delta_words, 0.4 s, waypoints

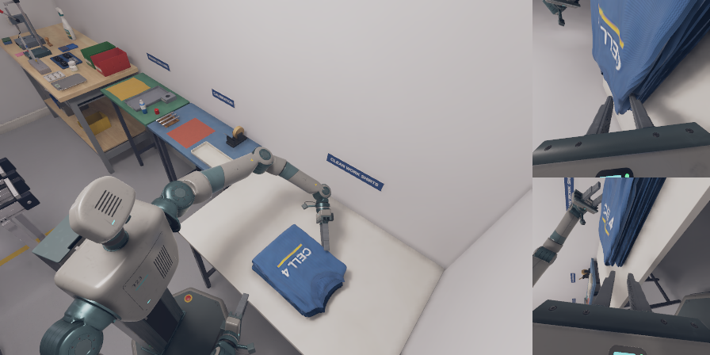R -84 1187 415, 23 39 89, -9 92 -38, 28. L 270 1180 643, 2 44 -90, 0 90 44, 38. Base. Camera 1276, 0 74 67, 100 0 0

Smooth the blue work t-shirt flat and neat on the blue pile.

L left 9 down 1 near 7 tipaway 0 open 1 B500500500
